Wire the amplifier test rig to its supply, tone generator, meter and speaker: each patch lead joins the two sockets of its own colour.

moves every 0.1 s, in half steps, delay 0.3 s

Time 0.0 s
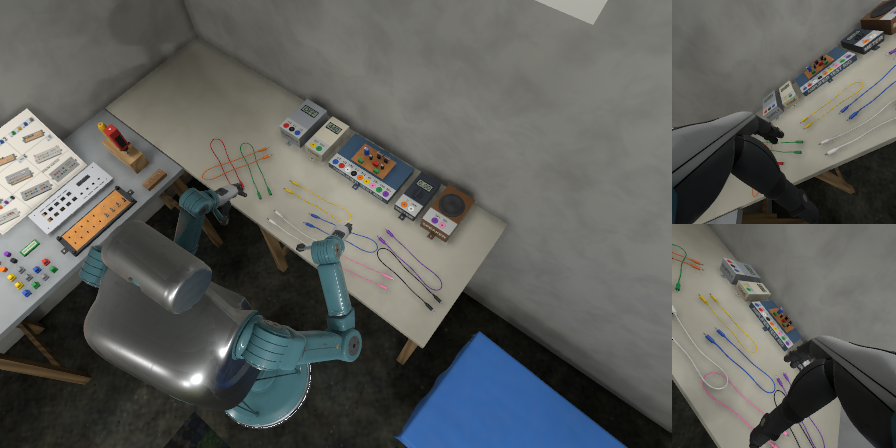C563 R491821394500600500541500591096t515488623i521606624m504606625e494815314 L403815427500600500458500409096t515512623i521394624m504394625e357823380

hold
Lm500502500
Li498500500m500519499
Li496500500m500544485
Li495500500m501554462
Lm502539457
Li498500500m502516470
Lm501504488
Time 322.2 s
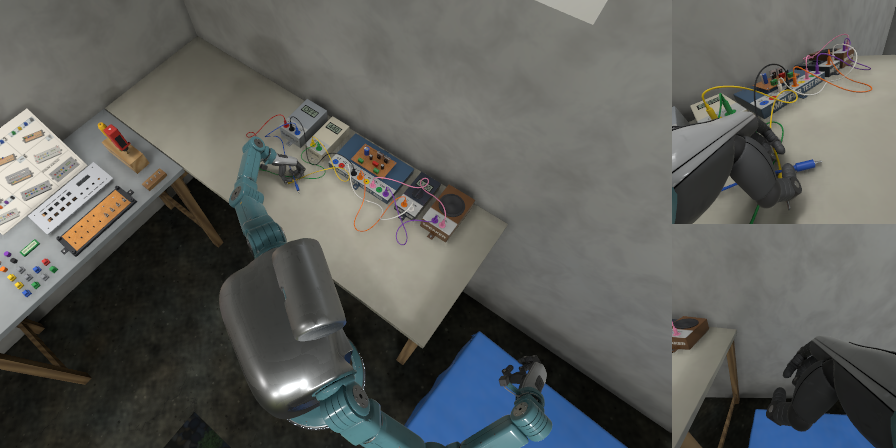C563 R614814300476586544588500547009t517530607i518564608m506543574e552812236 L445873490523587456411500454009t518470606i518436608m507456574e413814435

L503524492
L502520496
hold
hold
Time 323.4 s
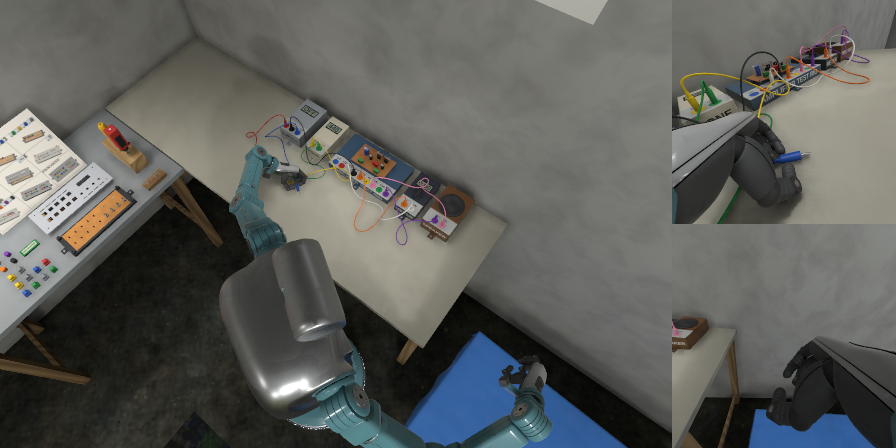C563 R614814299476586544588500547009t517530607i518564608m506543574e552812236 L447880485523587456412500453007t518469606i518438607m506457574e412819431

Lt499500500i500499500
Lt499499499i500502499m500500499
Lt499498499i500503499m501500497
L499502498
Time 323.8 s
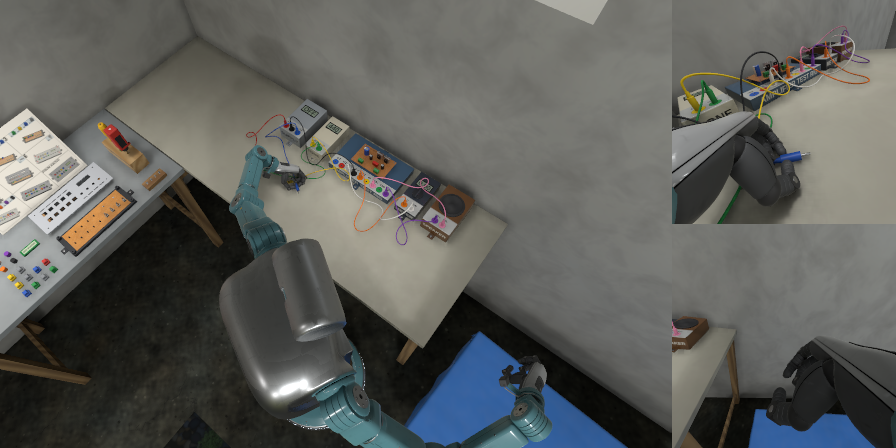C563 R614814299476586544588500547009t517530607i518564608m506543574e552812236 L447880485523587456412500453002t518466606i519441607m506457574e412819431

L499498498t500498499m500500497
L500492500i501503499m500500497
L500486500m500500497
L500480500t500499500i500502500m500500497
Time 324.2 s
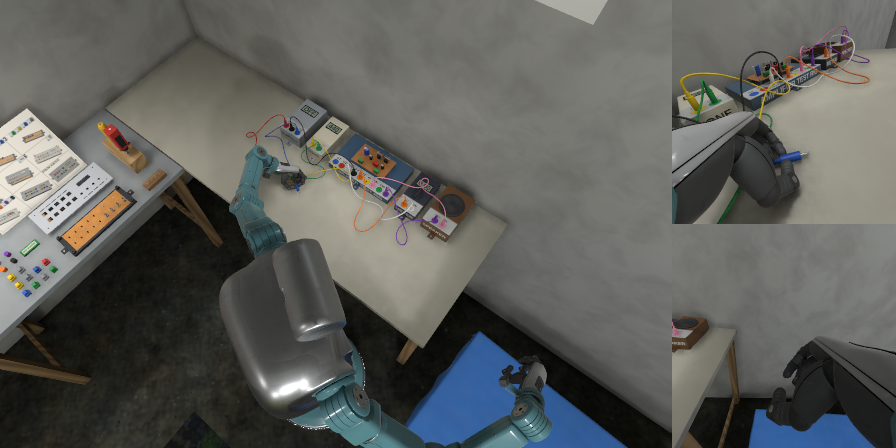C563 R614814300476586544588500547009t517530607i518564608m506543574e552812236 L447880485523587456412499453001t518465606i518442607m507457572e412819431

L500476500
L500470500
L500466500t500498499
L500476500
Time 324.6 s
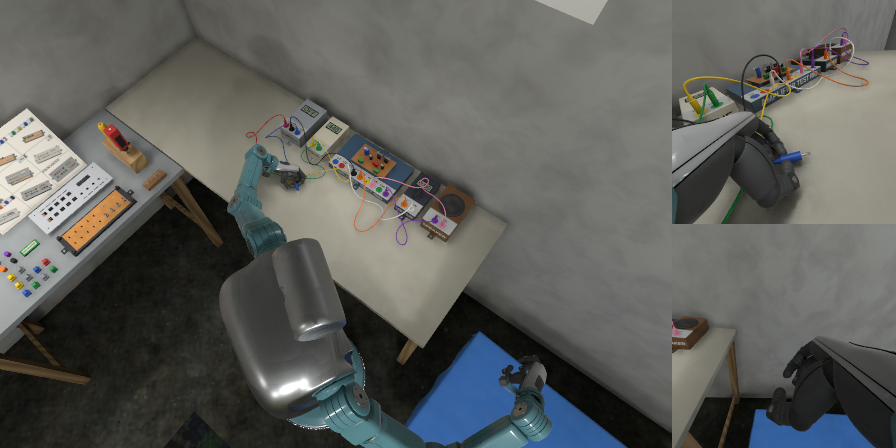C563 R614814300476586544588500547009t517530607i518564608m506543574e552812236 L446877485523587456412499453001t518466606i519443607m506456568e410818429

L500490500
L500498500499500498500
L500500500
hold
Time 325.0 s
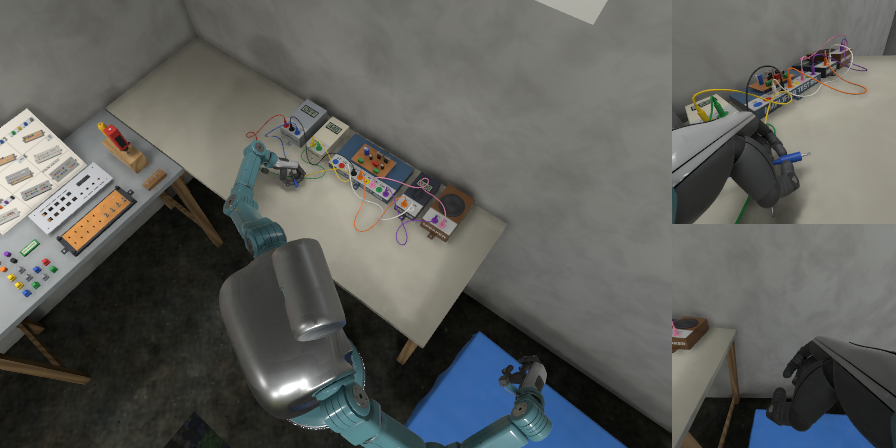C563 R614814300476586544588500547009t517530607i518564608m506543574e552812236 L446872485523587456412499453002t518466606i518443608m506456567e407818429

L500498500t500497499i501503499m500500501
L505476503508502501500t500494498i501505498
L512452508517506498500t500492497i501507497m500499498
L527442516531510496500m500500497
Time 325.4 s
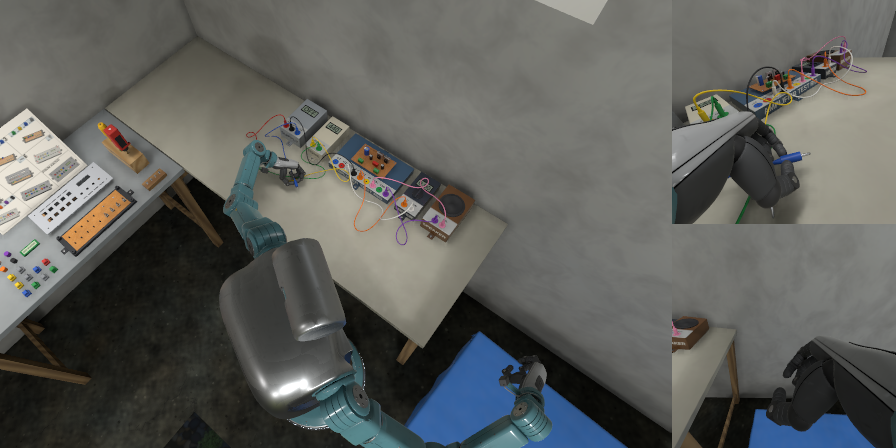C563 R614814300476586544588500547009t517530607i518564608m506543574e552812236 L446872485523586455412499453001t518466606i518443608m506456567e408818429

L542446524543514497500m500500497
L549456529548514498500m500499498
L550464530551514498500m500499498
L549468529552514499500
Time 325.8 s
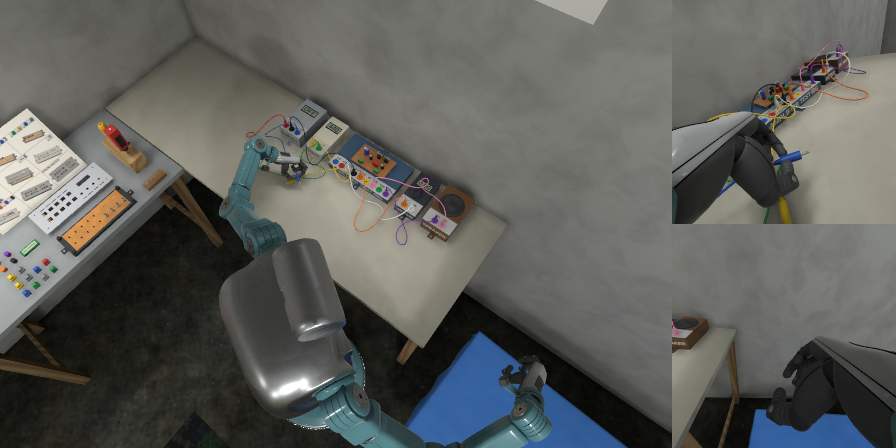C563 R614814300476586544588500547009t517530607i518564608m506543574e552812236 L452861489522594473409510460000t518465607i519444608m506456565e404818426

L548472527554512501500t501492495i502507496
L546474526554512501500t501490494i502509495
L545474524555510502500t501489494i502510494
L545476524555508502500t500492496i500507496m500500499
